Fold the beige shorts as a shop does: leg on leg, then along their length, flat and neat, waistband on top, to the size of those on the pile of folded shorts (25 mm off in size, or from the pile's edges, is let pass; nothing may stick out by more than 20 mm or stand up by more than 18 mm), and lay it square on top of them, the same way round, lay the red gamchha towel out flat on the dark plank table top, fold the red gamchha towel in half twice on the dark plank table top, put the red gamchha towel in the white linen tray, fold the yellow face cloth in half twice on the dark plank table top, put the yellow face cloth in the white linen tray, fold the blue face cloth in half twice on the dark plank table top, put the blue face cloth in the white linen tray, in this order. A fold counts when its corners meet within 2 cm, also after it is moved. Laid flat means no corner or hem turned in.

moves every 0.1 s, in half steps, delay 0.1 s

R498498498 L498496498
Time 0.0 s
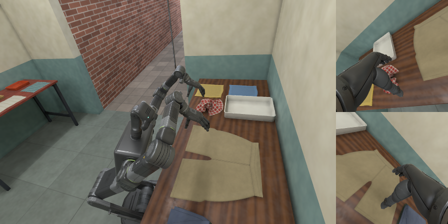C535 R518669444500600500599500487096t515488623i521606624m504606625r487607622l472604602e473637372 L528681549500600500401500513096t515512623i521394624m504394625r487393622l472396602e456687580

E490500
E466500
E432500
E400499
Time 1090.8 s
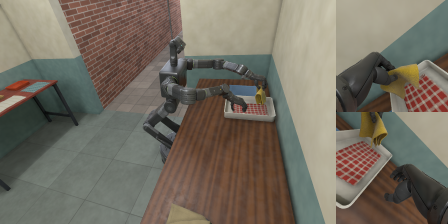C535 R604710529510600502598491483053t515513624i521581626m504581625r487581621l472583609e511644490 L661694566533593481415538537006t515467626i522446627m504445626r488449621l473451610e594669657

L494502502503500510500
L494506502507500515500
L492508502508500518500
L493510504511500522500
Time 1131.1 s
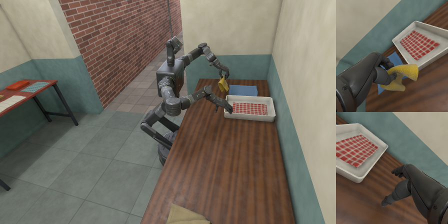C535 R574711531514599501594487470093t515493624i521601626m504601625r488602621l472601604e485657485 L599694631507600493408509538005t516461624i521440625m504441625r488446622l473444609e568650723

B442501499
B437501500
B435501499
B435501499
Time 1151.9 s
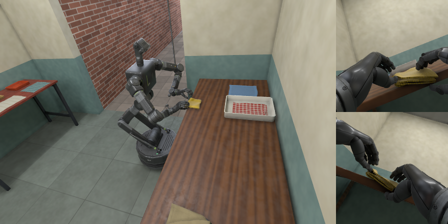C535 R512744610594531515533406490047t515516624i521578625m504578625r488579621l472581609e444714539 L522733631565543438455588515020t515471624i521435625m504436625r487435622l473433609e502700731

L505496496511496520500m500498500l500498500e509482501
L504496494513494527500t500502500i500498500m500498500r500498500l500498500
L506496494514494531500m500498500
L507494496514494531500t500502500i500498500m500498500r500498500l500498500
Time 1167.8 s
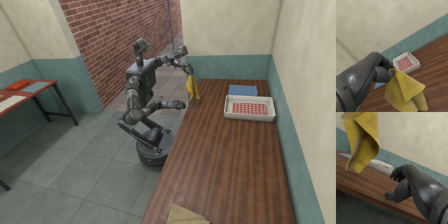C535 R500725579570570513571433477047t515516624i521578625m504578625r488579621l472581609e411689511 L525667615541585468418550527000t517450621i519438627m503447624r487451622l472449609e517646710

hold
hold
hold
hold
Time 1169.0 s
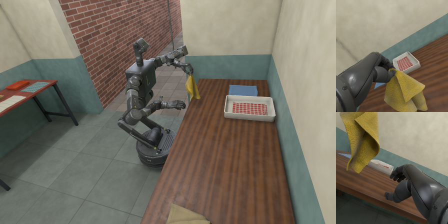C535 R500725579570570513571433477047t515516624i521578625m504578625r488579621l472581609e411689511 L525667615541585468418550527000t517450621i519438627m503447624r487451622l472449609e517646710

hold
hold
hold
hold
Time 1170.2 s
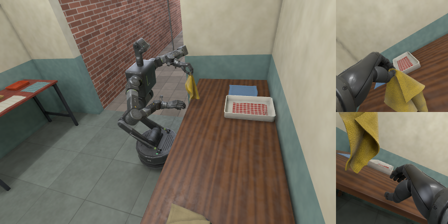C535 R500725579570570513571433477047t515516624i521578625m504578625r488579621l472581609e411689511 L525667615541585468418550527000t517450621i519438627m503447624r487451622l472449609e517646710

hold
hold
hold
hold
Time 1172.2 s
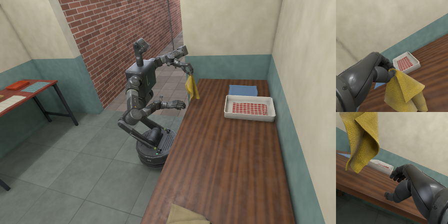C535 R500725579570570513571433477047t515516624i521578625m504578625r488579621l472581609e411689511 L525667615541585468418550527000t517450621i519438627m503447624r487451622l472449609e517646710

hold
hold
R501494504502502499500 L502498499500498500500
R504488505505504496500 L506498498500494500500
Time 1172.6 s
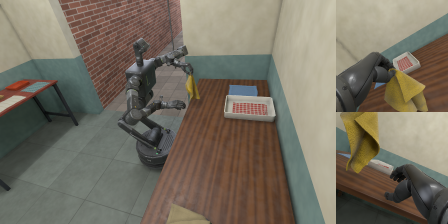C535 R500725578570570513571433476047t515516624i521578625m504578625r488579621l472581609e411689511 L525667615541585468417550527000t517450621i519438627m503447624r487451622l472449609e517646710

R508480506511506494500 L509498495500490500500
R513474506514506491500 L513500494500486500500
R515472508516508491500 L514500491500484500500
R513472508516510491500 L516500491500484500500
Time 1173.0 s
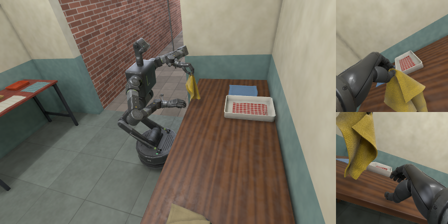C535 R502721579574566515567432469047t515516624i521578625m504578625r488579621l472581609e413691512 L528667614543585472416550520000t517450621i519438627m503447624r487451622l472449609e517645706

R513472508516510492500 L516500491500484500500
R513472508516508492500 L516500492500484500500
R514472510516508491500e526512508 L515500493499484498500
R514472510516510491500 L515500493499486498500
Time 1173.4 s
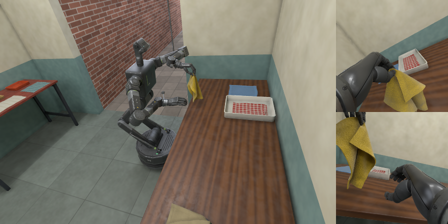C535 R505716581578560518561433457047t515516624i521578625m504578625r488579621l472581609e416693514 L531668612546586476414550511000t517450621i519438627m503447624r487451622l472449609e518645700

R514472510516510491500 L516500492500486500500e499494473
R513470508516510491500 L516498492500484500500e498488475
R513472508514508491500 L515500493500484500500e497486472
R513472508514508491500 L514498491499484498500e495482472
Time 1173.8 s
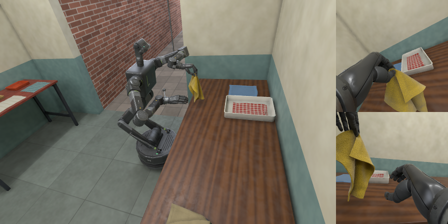C535 R508710582583552519553435446047t515516624i521578625m504578625r488579621l472581609e421697516 L535668610548585481413550503000t517450621i519438627m503447624r487451622l472449609e518644695

R514474510516510491500 L515500493500484500500e494480475
R514472510516510491500 L516498491498484501500e492480471
R514472510516510492500 L515500493500486500500e494486475
R513472508516508491500 L515498493499486498500e491480473
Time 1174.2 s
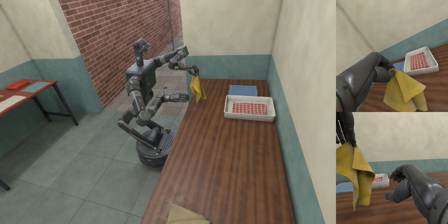C535 R512705584587545518546438436047t515516624i521578625m504578625r488579621l472581609e426700519 L538669608550585486413550493000t517450621i519438627m503447625r487451622l472449609e517640689

R514472510516508491500 L515500493500484500500e491480473
R513470508516510491500 L516498492500484500500e490482470
R512474511516510492500 L514500491500484500500e490484470
R514474510515510493500 L516500492500484500500e491488473
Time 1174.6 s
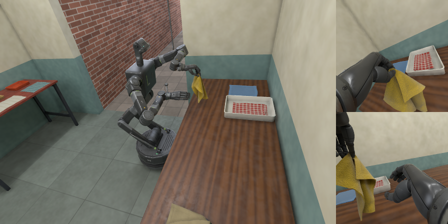C535 R515700585591538518538444427047t515516624i521578625m504578625r488579621l472581609e431702522 L541669607551585492415550484000t517450621i518438627m502447625r487451622l472449609e515636684

R514470510514508491500 L515498493498484501500e490488470
R514470510516508491500 L515498493500486500500e489486474
R514470510516510491500 L515498493499486498500e488486470
R512474511516510491500 L516500491499484498500e487488468
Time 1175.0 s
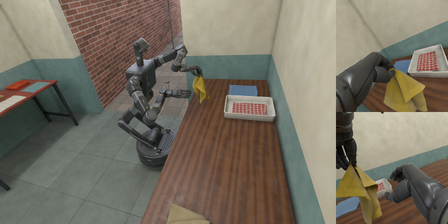C535 R518694586594531516531450419047t515516624i521578625m504578625r488579621l472581609e437705527 L545669605552585497417550476000t517450621i518438627m502447625r487451622l472449609e513634678

R514472510516510491500 L516500492500484500500e487490468
R514472510516508491500 L516498492500484500500e487492468
R514472510514508491500 L516498492500486500500e489498468
R512472511514508491500 L515498493500486500500e490500470
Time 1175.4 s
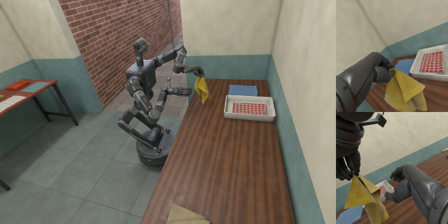C535 R521689588596524513522458412047t515516624i521578625m504578625r488579621l472581609e443708532 L548670603552585503420550467000t517450621i518437627m502447625r487451622l472449609e510632672

R511476509513508494500 L511500494500488500500e492502475
R509482508511506494500e513518525 L508498497499490498500e491496480
Re504516518 L504498499e494496489
Le496496495
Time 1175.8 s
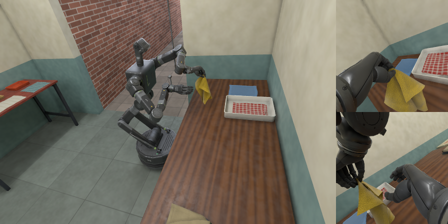C535 R523685589598519510516464408047t515516624i521578625m504578625r488579621l472581609e447710538 L551670602552585507423550461000t517450621i518437627m502447625r487451622l472449609e509632667

L499496503498500501500
L499496503
hold
hold
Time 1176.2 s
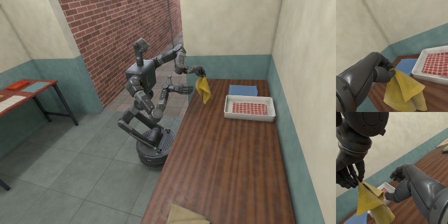C535 R523685589598518510516464408047t515516624i521578625m504578625r488579621l472581609e447711539 L551670602552585506423550460000t517450621i518437627m502447625r487451622l472449609e508631667

hold
hold
hold
hold
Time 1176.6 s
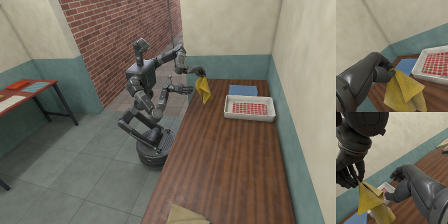C535 R523685589598518510516464408047t515516624i521578625m504578625r488579621l472581609e447711539 L551670601552585506423550460000t517450621i518437627m502447625r487451622l472449609e508631667

hold
hold
hold
hold
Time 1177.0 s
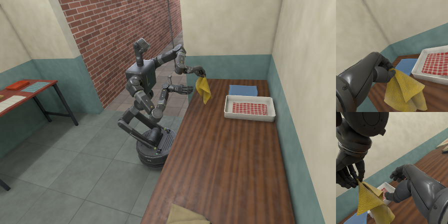C535 R523685589598518510516464408047t515516624i521578625m504578625r488579621l472581609e447711538 L551670602552585506423550460000t517450621i518437627m502447625r487451622l472449609e508631667

hold
hold
hold
hold
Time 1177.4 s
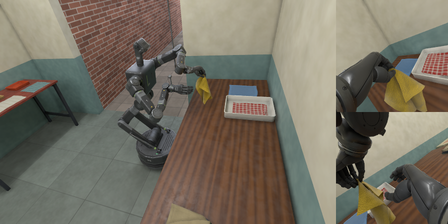C535 R523685589598518510516464408047t515516624i521578625m504578625r488579621l472581609e447711538 L551670602552585506423550460000t517450621i518437627m502447625r487451622l472449609e508631667

hold
hold
hold
hold
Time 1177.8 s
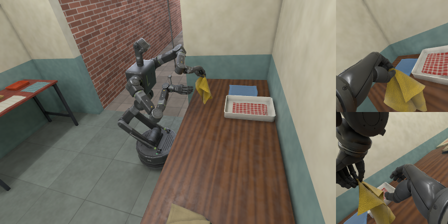C535 R523685589598518510516464408047t515516624i521578625m504578625r488579621l472581609e447711538 L551670602552585506423550460000t517450621i518437627m502447625r487451622l472449609e508631667

hold
hold
hold
hold
R493496511498506501500t500499500i500501500
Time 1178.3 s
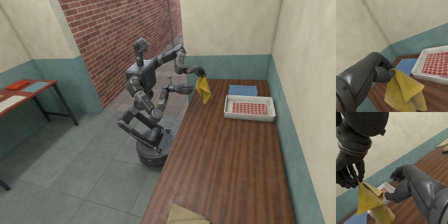C535 R523685589598518510516464408047t515516624i521578625m504578625r488579621l472581609e447711538 L551670602552585506423550460000t517450621i518437627m502447625r487451622l472449609e508631667

R487496519498514501500t500498500i500502500m500501500r500502500l500501500e518524541
R483498531496520499500e523540568
R481500538496526499500t500497500i500502500m500502500r500502500l500502500e524548585
R482498542496528499500i500502500m500502500e524544593
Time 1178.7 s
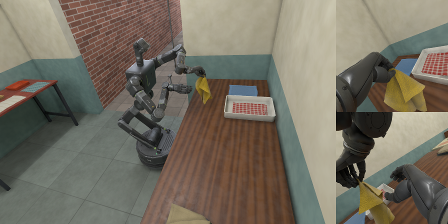C535 R521685591598519502509463408049t515515624i521579625m504579625r488580621l472582609e450715545 L551670601552585506423550461000t517450621i518437627m502447625r487451622l472449609e508631667

R486498540496526501500t500497500i500502500m500502500r500502500l500502500e518538593
R490500539496524501500m500502500e512532587
R494500538496522499500t500498500i500502500m500502500r500502500l500502500e506528582
R497500537496520499500e506522576
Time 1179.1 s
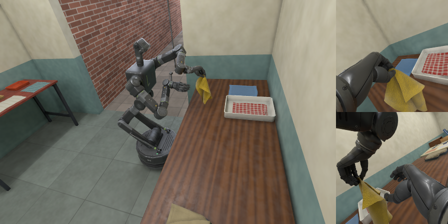C535 R519685598597519485493460408055t515512624i521581625m504581625r488582621l472584609e454722563 L551670602552585506423550460000t517450621i518437627m502447625r487451622l472449609e508631667

R501500535497518499500t500499500i500502500m500501500r500502500l501502500e506514570
R502500533498516501500t500499500m500501500r500501500e506510561
R503500535498512501500t500499500m500501500r500501500e504506558
R505500534498510501500e502504552
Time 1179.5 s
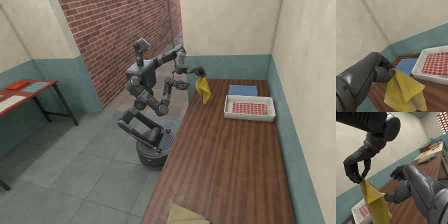C535 R519685605594518472481459411058t515511624i521583625m504583625r488584621l473586609e455726577 L551670602552585506423550460000t517450621i518437627m502447625r487451622l472449609e508631667

R507500534e504500545
R509500533500504500500
R513502534
R525502532
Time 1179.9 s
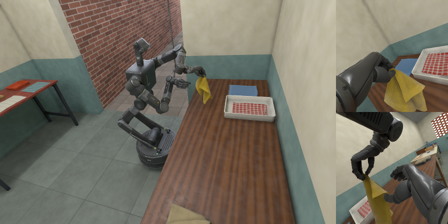C535 R520686611592519467477458412058t515510624i521584625m504583625r488584621l473586609e456726586 L551670602552585506423550460000t517450621i518437627m502447625r487451622l472449609e508631667

R539504527e521480520
R545506517e529474505
R544506505t500501500r500499500l500499500e529472492
R542506493i500499500m500499500e525474486
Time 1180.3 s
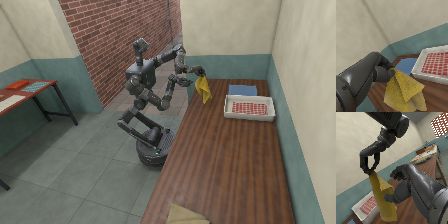C535 R527687616592518466476458412058t515510624i521584625m504583625r488584621l473586609e459723591 L551670602552585506423550460000t517450621i518437627m502447625r487451622l472449609e508631667

R542504486m501500500r500498500l500498500e523476482
R535504484t501505500i500497500m500499500e520480483
R525504487t500501500i500499500e515484487
R513500494m500499500
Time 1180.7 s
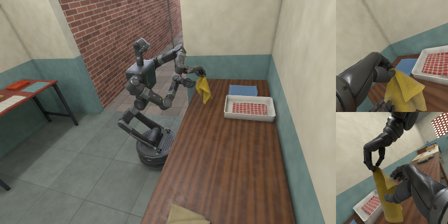C535 R536688614592518466476458412056t515512624i521582625m504583625r488583621l473584609e464718588 L551670602552585506423550460000t517450621i518437627m502447625r487451622l472449609e508631667

hold
R498498501
hold
hold
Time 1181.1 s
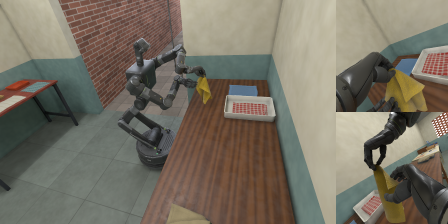C535 R538689614592518466477458412055t515512624i521582625m504582625r488582621l473584609e465717587 L551670602552585506423550460000t517450621i518437627m502447625r487451622l472449609e508631667

hold
hold
R497498499
hold
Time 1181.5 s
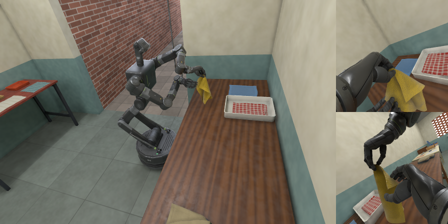C535 R538689614592519466477458412055t515512624i521582625m504582625r488582621l473584609e465717587 L551670602552585506423550460000t517450621i518437627m502447625r487451622l472449609e508631667

hold
hold
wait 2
R497496497t500501500r500497500l500498500
R496496495t500507500i500497500m500498500r500494500l500495500
